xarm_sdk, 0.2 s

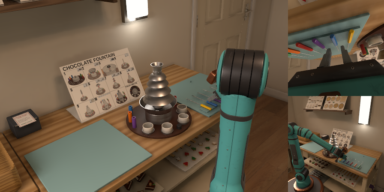R 333 -470 59, 69 -15 -71, 21 98 0, 31. Camera -136 676 729, 56 -69 -47, -79 -61 -5
arm.set_servo_cartesian([332.9, -470.0, 58.7, 180.0, 45.1, 167.8])
arm.set_gripper_position(239)

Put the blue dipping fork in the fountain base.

arm.set_servo_cartesian([332.9, -470.0, 55.9, 180.0, 45.1, 167.8])
